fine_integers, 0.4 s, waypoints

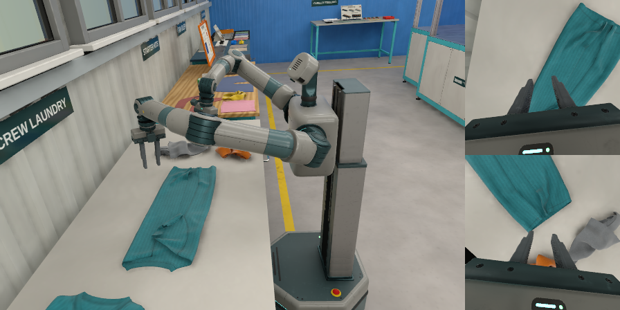R 540 -134 977, 16 4 -99, 70 -71 8, 44. L 731 137 984, 9 -3 -100, -84 -53 -6, 46. Base. Camera 286 1347 1632, 7 -89 -46, -100 -5 -6
53971,-13390,97712,28719,11835,2540,4419,73065,13673,98402,-27295,15070,-1434,4554,0,0,0

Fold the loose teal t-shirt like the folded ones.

50998,-11673,95236,30198,6034,4273,4419,71289,3452,96871,-29953,8058,-2376,4554,3,-4,-4
